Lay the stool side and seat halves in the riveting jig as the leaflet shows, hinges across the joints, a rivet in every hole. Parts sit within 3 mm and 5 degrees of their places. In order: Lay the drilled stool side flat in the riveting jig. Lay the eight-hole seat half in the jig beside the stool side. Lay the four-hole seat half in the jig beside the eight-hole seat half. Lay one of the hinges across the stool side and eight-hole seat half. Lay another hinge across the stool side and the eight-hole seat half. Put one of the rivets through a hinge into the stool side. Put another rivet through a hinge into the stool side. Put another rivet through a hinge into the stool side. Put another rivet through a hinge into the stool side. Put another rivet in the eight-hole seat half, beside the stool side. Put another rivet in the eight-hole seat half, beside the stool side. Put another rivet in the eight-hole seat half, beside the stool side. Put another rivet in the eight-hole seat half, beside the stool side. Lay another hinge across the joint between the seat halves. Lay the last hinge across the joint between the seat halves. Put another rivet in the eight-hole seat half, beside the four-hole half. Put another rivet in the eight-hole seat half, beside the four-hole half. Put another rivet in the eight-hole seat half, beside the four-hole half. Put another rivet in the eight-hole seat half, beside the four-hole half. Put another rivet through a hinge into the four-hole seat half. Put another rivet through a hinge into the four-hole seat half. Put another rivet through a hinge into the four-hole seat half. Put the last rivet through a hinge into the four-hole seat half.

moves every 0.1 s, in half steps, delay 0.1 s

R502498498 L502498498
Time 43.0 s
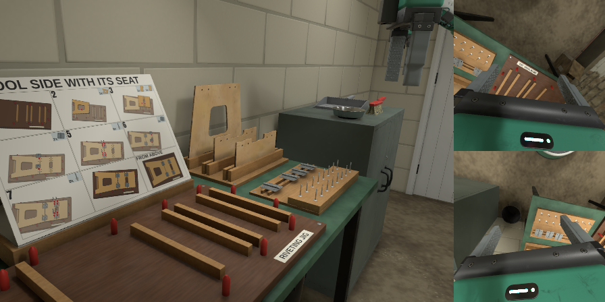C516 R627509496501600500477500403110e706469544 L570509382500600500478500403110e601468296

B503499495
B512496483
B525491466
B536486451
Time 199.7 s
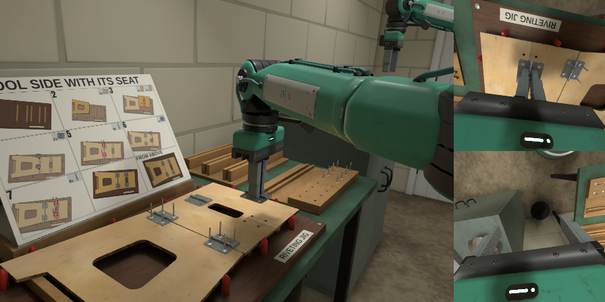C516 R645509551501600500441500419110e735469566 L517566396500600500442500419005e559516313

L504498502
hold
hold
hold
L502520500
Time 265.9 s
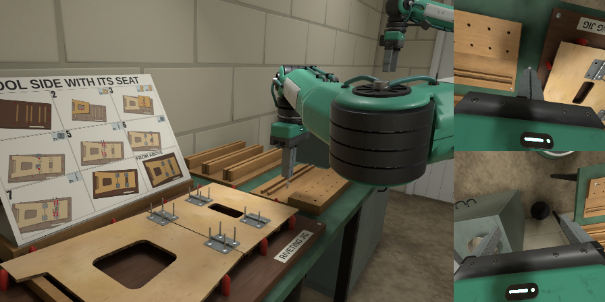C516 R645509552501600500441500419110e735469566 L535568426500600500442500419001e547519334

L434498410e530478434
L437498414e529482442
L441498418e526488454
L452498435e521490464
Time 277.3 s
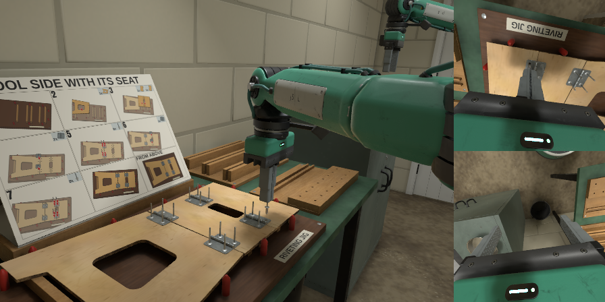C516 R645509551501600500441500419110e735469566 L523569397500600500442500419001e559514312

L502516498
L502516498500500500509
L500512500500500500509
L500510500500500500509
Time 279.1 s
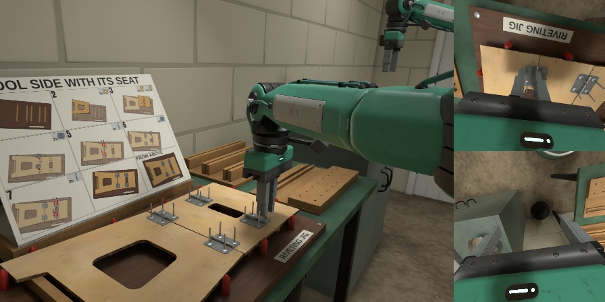C516 R645509552501600500441500419110e735469566 L523575397500600500442500419016e560515312

L498454498500500500540
L489430493500500500540
L477420484498500500540e496476502
L466410479500500502540e496478504
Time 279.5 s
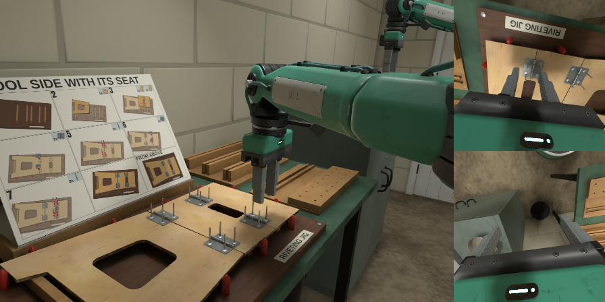C516 R645509551501600500441500419110e735469566 L520563396500600500442500419056e559512312

L460410474500500500540e493484507
L460416474500500500540e491490511
L462422477500500500520e489486513
L472438481
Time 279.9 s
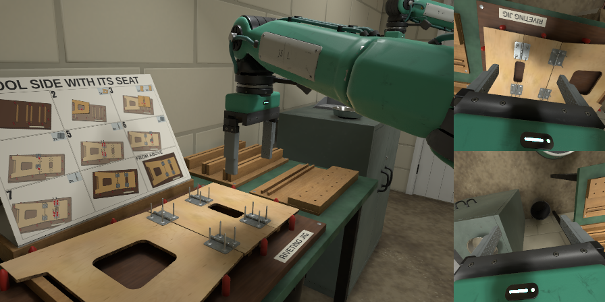C516 R645509551501600500441500419110e735469566 L511545391500600500442500419110e558509313

L479452486
L489472493
hold
hold
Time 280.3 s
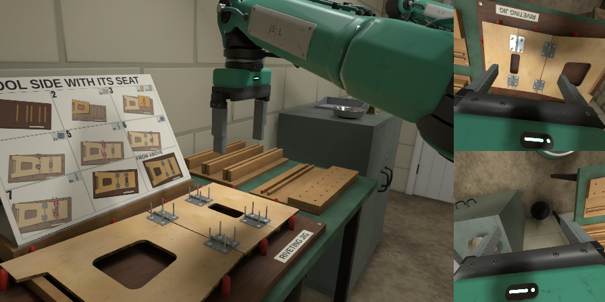C516 R645509551501600500441500419110e735469566 L508539389500600500442501419110e558508314

hold
hold
hold
hold
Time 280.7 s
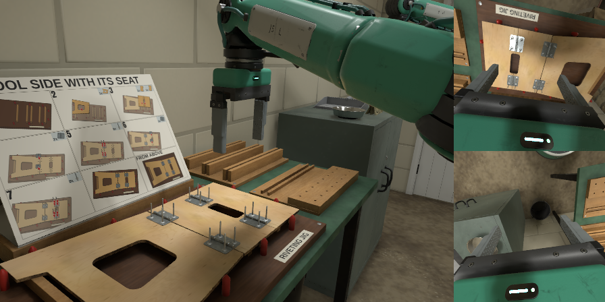C516 R645509551501600500441500419110e735469566 L508539389500600500442500419110e558508314

hold
hold
hold
hold
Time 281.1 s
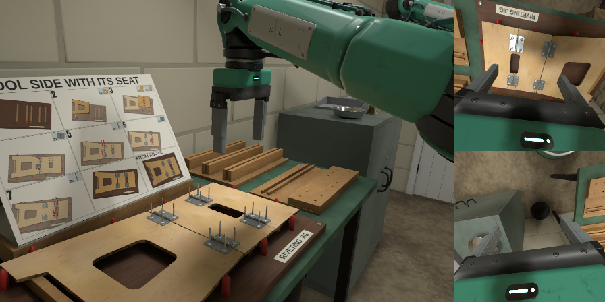C516 R645509551501600500441500419110e735469566 L508539389500600500442500419110e558508314

done
